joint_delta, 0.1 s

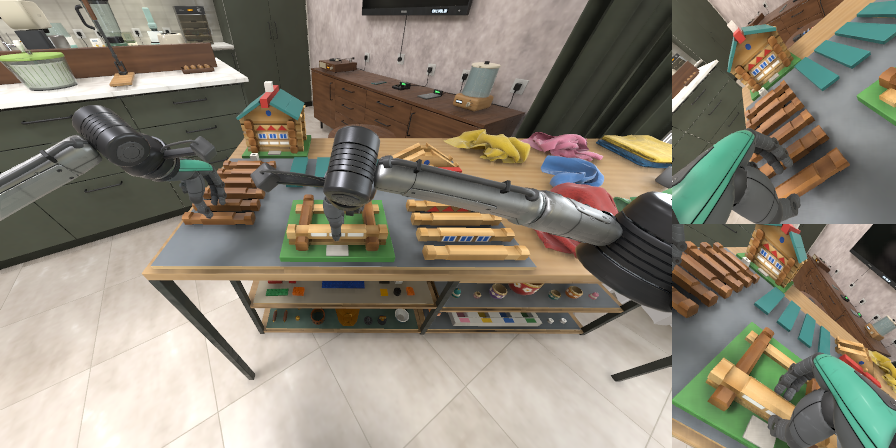R joints 95 28 -77 114 47 -94 79, 522 -1 68, 3 1 -100, 100 -1 3, 25, tips 15 26 124, 24 66 126, 6 66 126, -10 43 56, -22 42 51. L joints 77 63 -55 107 59 -75 39, 594 274 65, -1 -1 -100, -100 0 1, 32, tips 14 -23 124, 24 -71 126, 6 -70 125, -10 -40 66, -21 -39 60. Torso joints 153. Base. Head 0 29. Camera 199 0 376, 73 0 -68, 0 -100 0

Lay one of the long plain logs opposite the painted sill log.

R511514520510521488487507t500497500i500504500m500504500r500499504l500499503 L500500500501500500500501t500501500i500500500m500500500r500500500l500500500 B500500500 E499500
